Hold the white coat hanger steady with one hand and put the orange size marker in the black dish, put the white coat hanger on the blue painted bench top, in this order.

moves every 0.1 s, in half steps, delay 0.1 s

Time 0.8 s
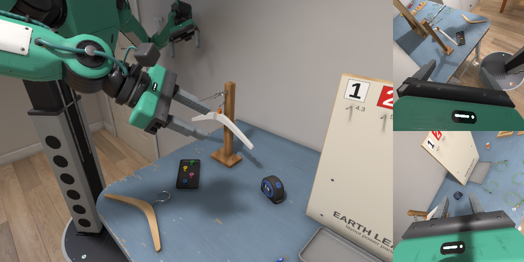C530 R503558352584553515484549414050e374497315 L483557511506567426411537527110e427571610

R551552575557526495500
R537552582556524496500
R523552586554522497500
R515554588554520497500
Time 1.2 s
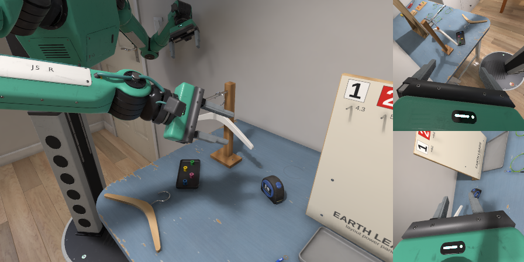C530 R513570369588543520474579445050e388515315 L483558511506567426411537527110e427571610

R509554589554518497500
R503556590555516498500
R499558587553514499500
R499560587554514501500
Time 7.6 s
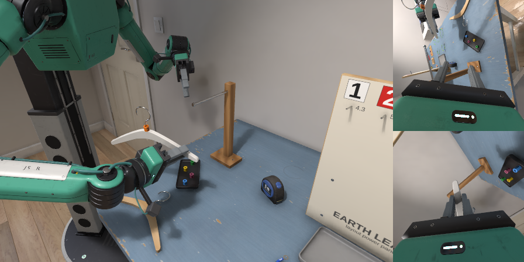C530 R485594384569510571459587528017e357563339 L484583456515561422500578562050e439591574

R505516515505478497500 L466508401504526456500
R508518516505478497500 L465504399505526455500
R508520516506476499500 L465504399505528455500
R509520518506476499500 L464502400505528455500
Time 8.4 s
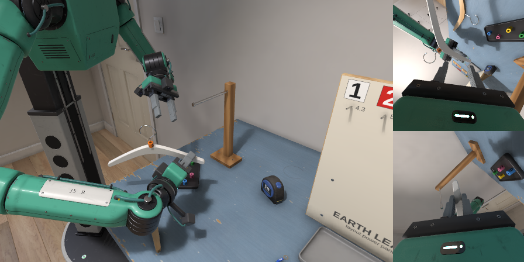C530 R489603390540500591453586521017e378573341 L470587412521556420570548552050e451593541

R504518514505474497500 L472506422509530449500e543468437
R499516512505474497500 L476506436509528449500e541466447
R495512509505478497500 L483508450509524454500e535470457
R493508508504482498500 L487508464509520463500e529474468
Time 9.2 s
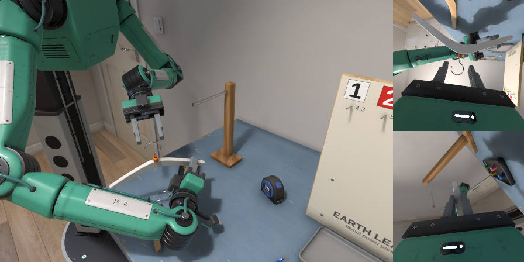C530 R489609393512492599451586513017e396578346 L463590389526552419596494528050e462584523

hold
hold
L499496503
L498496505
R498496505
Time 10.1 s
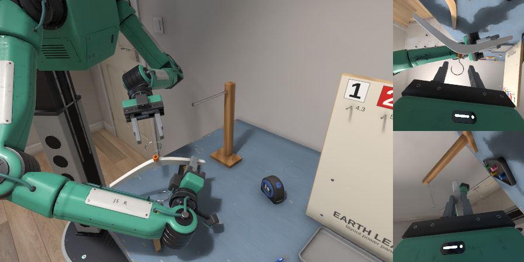C530 R489609393513492599451586513017e396578346 L463589390526552419596495528050e462584523

L509524482503500496500
L511532472
L511528468
L509520472
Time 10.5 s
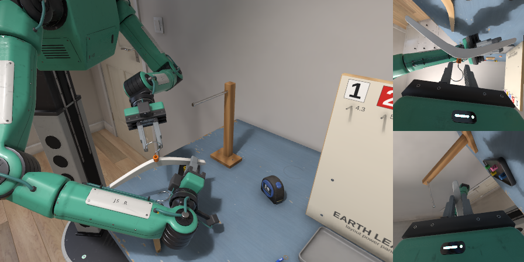C530 R490609393513492599451586513017e396578346 L465595384527553419596493528028e461584519

L508516479
L503508488
L500502496
hold
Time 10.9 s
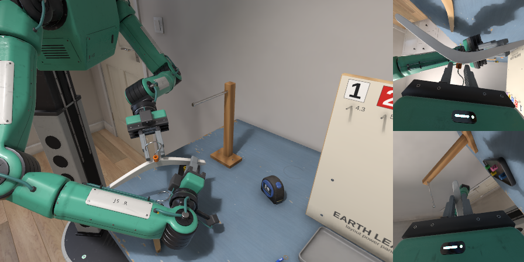C530 R490609393513492599451586513017e396578346 L467598380527552419596493527028e461584516

hold
L499498503500500500472
hold
hold
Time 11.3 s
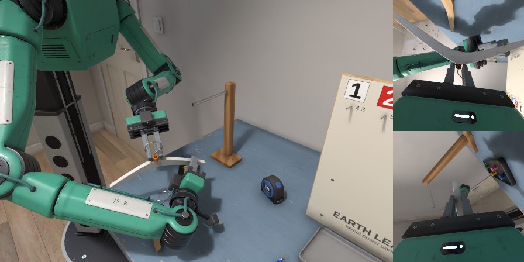C530 R489609393513492599451586513017e396578346 L467598380527553419596493527013e461584516

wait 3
L496492502500498504500
L498486501496496511500
L498484501492494521500
L501488502490490529500
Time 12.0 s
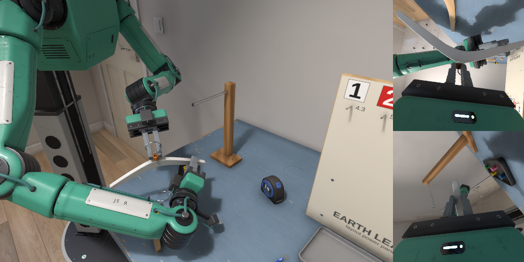C530 R489609393513492599451586513017e396578346 L467596380526553419596499530013e460584516

L501488502489488534500
L500488500490490536500e488506499
L502490499489490536500e488506499
L504490500489488536500e483510501
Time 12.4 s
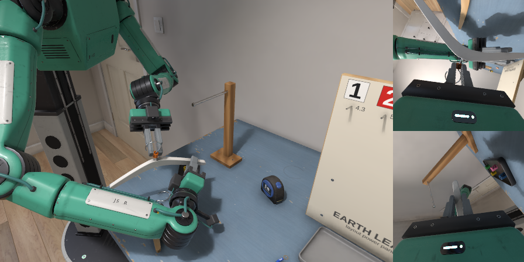C530 R489609393513492599451586513017e396578346 L467594380519552417590525536013e456587516

L503490501488488535500e480514500
L504490503488488535500
L504492503488488535500
L504492503489490534500
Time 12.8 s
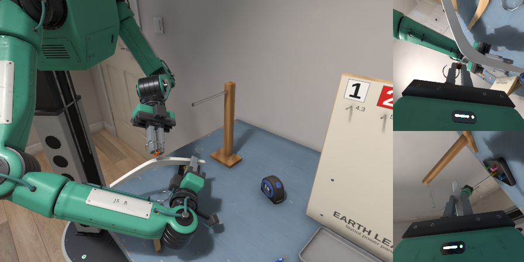C530 R489609393513492599451586513017e396578346 L468593380513549414576551540013e451590517

L505490502491492527500
L505488502494494516500
L505490502502502495500
L504490500508508474500
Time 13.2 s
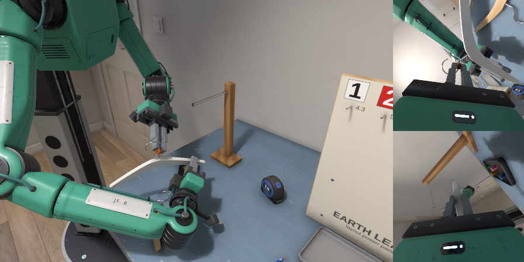C530 R489609393513492599451586513017e396578346 L469592380510546412564565541013e449591516

L503490501511510466500
L501490502511512464500
L501492502511512464500
L501494502511512464500
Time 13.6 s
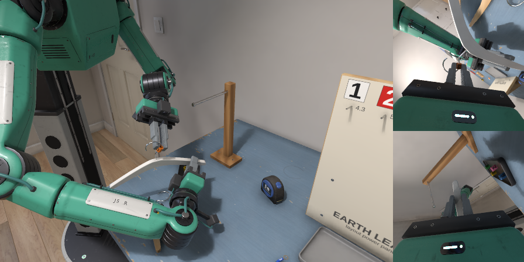C530 R490609393513492599451586513017e396578346 L471590379515550415581543539013e457586516

L500492500511512464500
L498492501511512464500
L498492501511510464500
L498492501510510464500e530472493
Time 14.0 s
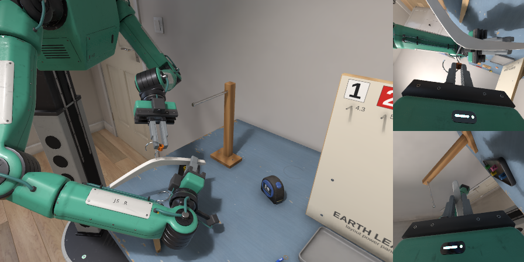C530 R490609393513492599451586513017e396578346 L471589379520552417592519535013e461583515

L498492501511512466500e531472492
L498492501512512465500e529474491
L496492500511512464500e523476489
L496492500510512464500e522474490
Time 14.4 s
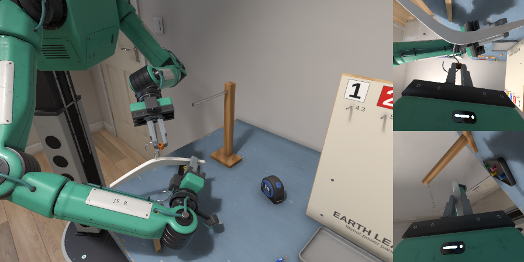C530 R490609393513492599451586513017e396578346 L471587379528553420596488526013e468576513

L496492500510512464500e522474490
L496492500511510464500e521474488
L496494500511510464500e520474486
L496494500510512464500
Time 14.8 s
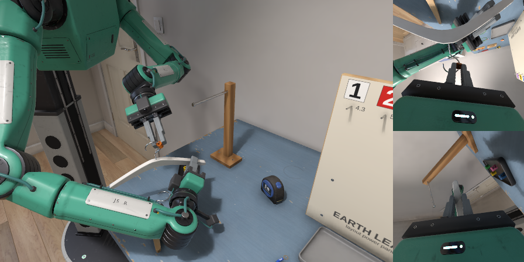C530 R489609393513492599451586513017e396578346 L471586378535551421592464517013e472572511

L494494501511512466500
L494494501512512465500
L493494499511512464500
L493494499510512464500
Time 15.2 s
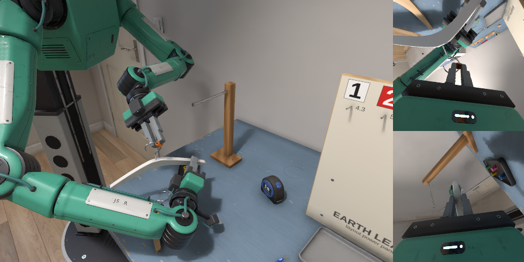C530 R489609393513492599452587513017e396578346 L470585378541547422578438504013e476566508

L494496501510512464500
L494496501511510464500e516470483
L493496499511510464500
L491494500512512465500
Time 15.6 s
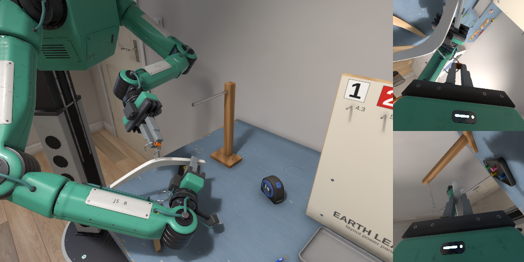C530 R489609393513492599452587513017e396578346 L469584377547541422558419492013e479560505

L491496500511512466500
L491498500510512464500
L492498502510512464500
L491498500511512464500e512466483
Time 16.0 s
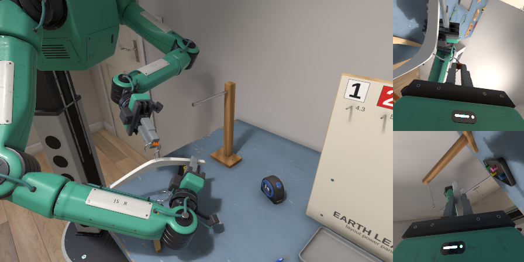C530 R489609393513492599452587513017e396578347 L468584377550535421534408481013e482555502

L491498500512512465500e510466480
L491500500512512465500e509470482
L492500502511512466500e508472483
L492500502510512464500e506476484
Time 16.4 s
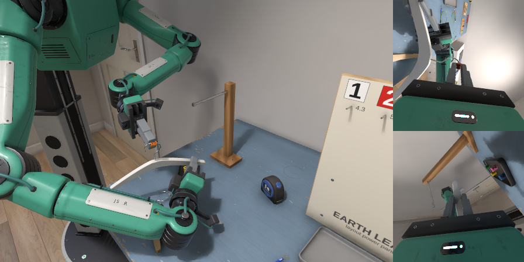C530 R489609393513492599452587513017e396578347 L467584376552528419507405471013e484548499

L492500502511512464500e497500495
L492502502511512464500e496510500
L492502502510510464500e494516505
L493502503510510464500e494514505
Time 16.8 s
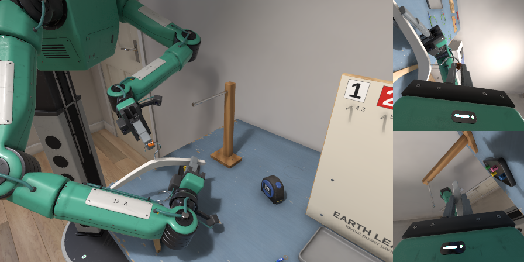C530 R489609393513492599452587513017e396578347 L466584376551521417479409464013e483549498

L493502503511512464500e494518510
L493502503511512464500e497514508
L495502503511512466500e495516509
L494502501512512465500e498508505
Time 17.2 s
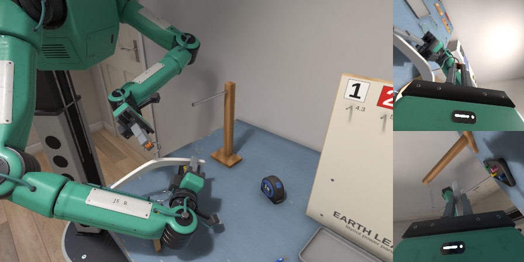C530 R490609393513492599452587513017e396578347 L464584376549515414455420460013e483552500

L493504503511512464500e501500502
L495504503511510464500e501504506
L495504503510510464500
L495504504511512466500e503502505
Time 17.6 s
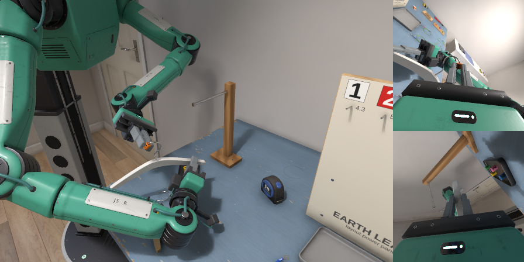C530 R490609393513493599452587513017e396578346 L463585375544510411431441459013e483553501

L494504505511512464500e501506511
L494506505511512464500e503498505
L495506504510510464500e501502506
L495506503510512464500e503500507
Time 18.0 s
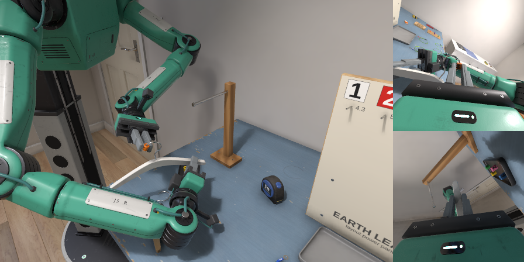C530 R490609393513493599451586513017e396578346 L463587376538506408414465462013e483553503

L495506504510512464500e505496506
L495506504510512464500e504500509
L498506505510512464500
L499508507511512466500e506496508
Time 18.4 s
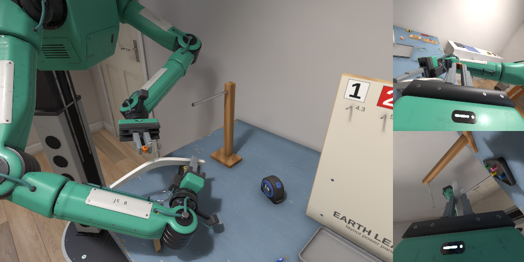C530 R489609393513492599451586513017e396578346 L462589376532504405406492468013e485552505

L498508505510510469500e502506513
L499510507507506477500e498508510
L498508505500500500500
L495508504492494521500
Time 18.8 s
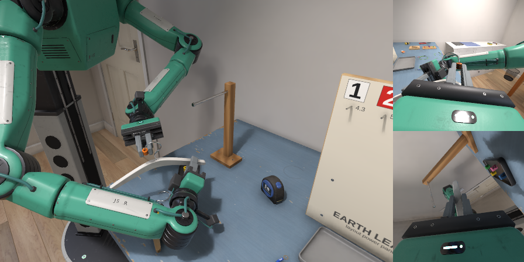C530 R490609393513492599451586513017e396578346 L462591377527504404404512474013e484554507

L494510505490490531500
L496508506491490528500
L498504505494494516500
L499500503
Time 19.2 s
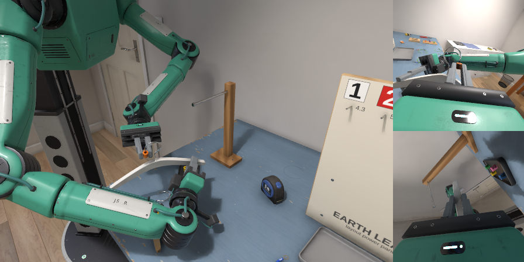C530 R489609393513492599451586513017e396578346 L462593378532505405406491468013e481561510

hold
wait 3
L496496502
hold
hold
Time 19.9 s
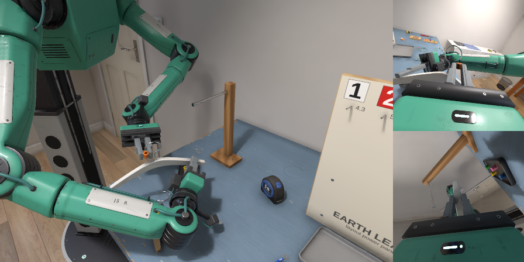C530 R490609393513492599451586513017e396578346 L461593378532504405406490468013e480561509

hold
L493496519
L488496535501500502500
L481498544
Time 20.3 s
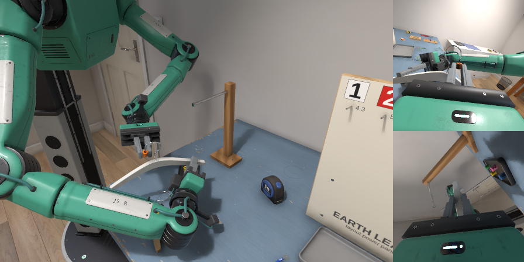C530 R489609393513492599451586513017e396578346 L461593380532505405406490467013e481561510

L476500542502496504500
L468510517510490511500e493508490
L461522488520484519500
L466526479525478524500
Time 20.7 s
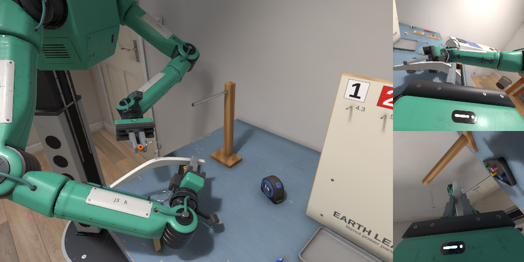C530 R489609393513493599451586513017e396578346 L454596384538514408409485461013e480563511

L474524488525476524500
L487522502525476524500
L500522509524476522500
L510522517524474522500
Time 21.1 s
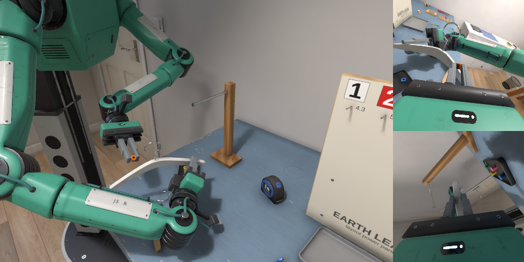C530 R489609393513492599451586513017e396578346 L451601383547535419420479444013e475565505

L516522525522474523500
L526522532521472521500
L535524541523472520500
L541526549522472518500
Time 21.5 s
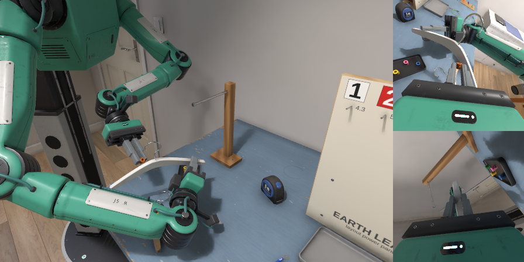C530 R489609393513492599451586513017e396578346 L457607390555558439438479424013e472568503

L547526553522470518500
L552528557521470517500
L557532564521470517500
L562536570520468515500
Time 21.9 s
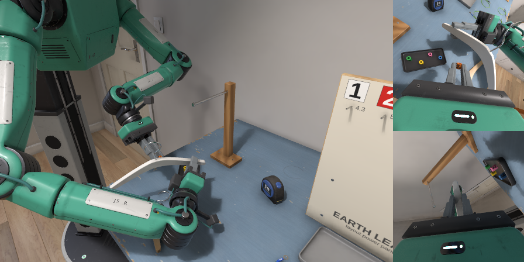C530 R489609393513492599451586513017e396578346 L468613402557573462459485410013e473570508

L562536570521468512500
L558536566519472511500
L552534557516476510500
L544530550514480507500
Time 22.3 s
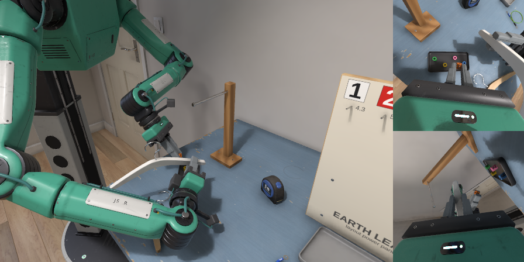C530 R490609393513492599451586513017e396578346 L480620414556581482478494403013e474571512

L535522541511484504500
L519512526505490502500
L505504511503496501500
hold
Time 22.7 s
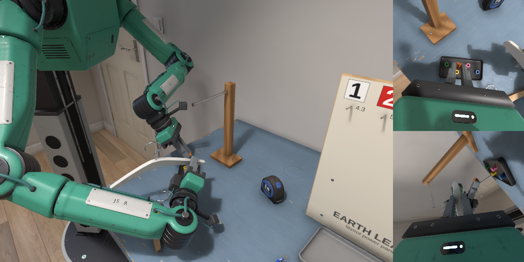C530 R490609393513492599451586513017e396578346 L486625421554584494488500401013e474572516

hold
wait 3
L500498500
hold
hold
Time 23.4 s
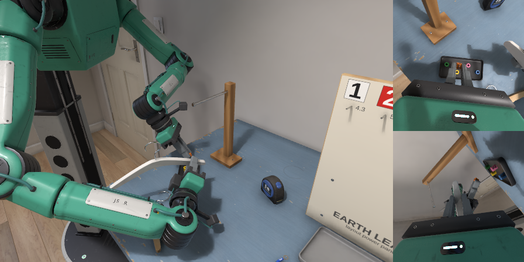C530 R489609393513492599451586513017e396578346 L486625421555584494488500401013e474571515

hold
L507522501
L513546500
L516554501
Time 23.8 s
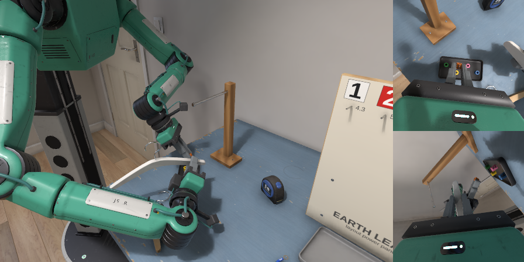C530 R489609393513492599451586513017e396578346 L487628421555584494488500401013e473572515

L512546501
L507536501
L503526501
L498514501
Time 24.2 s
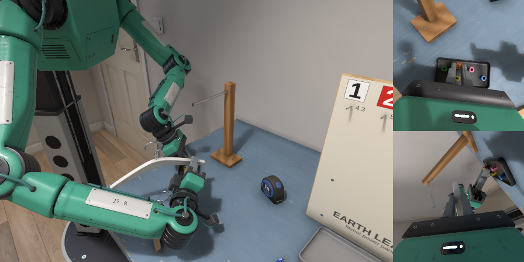C530 R490609393513492599451586513017e396578346 L490638421555584494488500401013e471574514

hold
hold
hold
L499498503
L499498503500500500510
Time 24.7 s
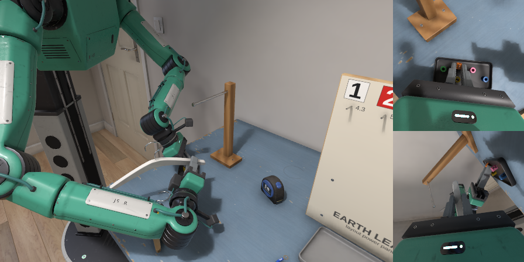C530 R489609393513492599451586513017e396578346 L490639420555584494488500401013e471575514

L499498503500500500506
hold
hold
L499496503
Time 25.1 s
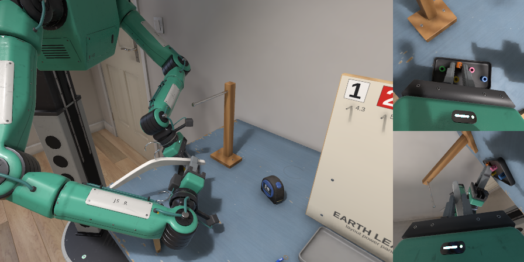C530 R489609393513492599451586513017e396578346 L490639421555584494488500401019e471575514

L497486504
L496474502
L492466502
L488460503
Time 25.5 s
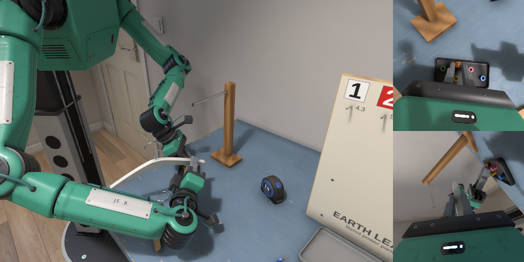C530 R490609393513492599451586513017e396578346 L489635421554584494488500401019e472574515

L486454504
L484454503
L488470503
L495488503
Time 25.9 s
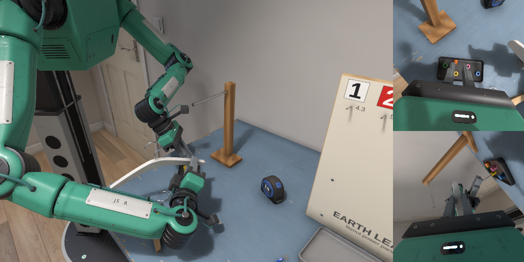C530 R489609393513492599451586513017e396578346 L486626421554584493488500401019e474572515

hold
hold
R527494501489506496500 L494490505
R555490498479510492500 L490480507
R572486497473512491500 L488476508
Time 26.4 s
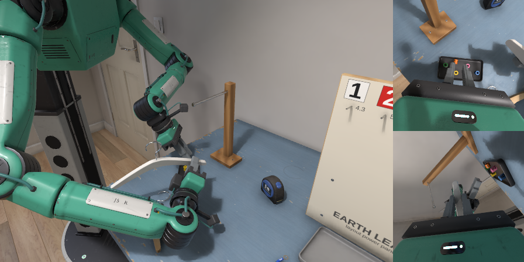C530 R492609393514495599452587511017e397578346 L486626421554584494488500401019e474572515

R579486494469514490500 L486476509
R579484489466514489500 L485474510
R577484485465514488500 L485474510
R574484483466514489500 L485476510
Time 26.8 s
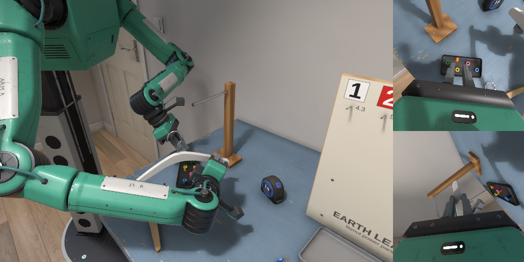C530 R510606391525517595460592493017e407573343 L483620423554584494488500401019e475571517

R568484481466512489500 L485476510
R565486478464510490500 L485478510
R563488474464510490500 L483478510
R560488472464510490500 L485480510
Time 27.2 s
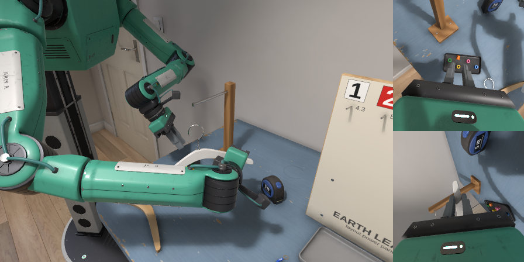C530 R526603386534538586466590473017e415567340 L480615424555584493488500401019e476571517

R554490470465510492500 L485480510
R550492470463508493500 L485482510
R545494470463506493500 L485482510
R541496470462506494500 L486484509
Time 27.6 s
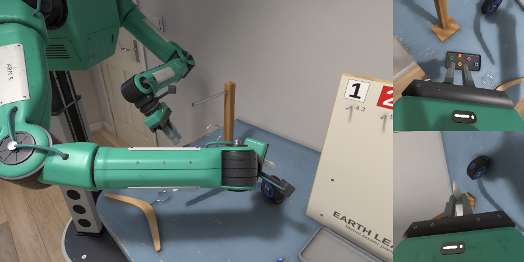C530 R536602380541554573469584455017e420563339 L477612426555584494488500401019e476570517

R536500468462506494500 L486484509
R531502468463506496500e525484501 L486484509
R527504467463504496500 L486484509
R523510469463504497500 L486486509
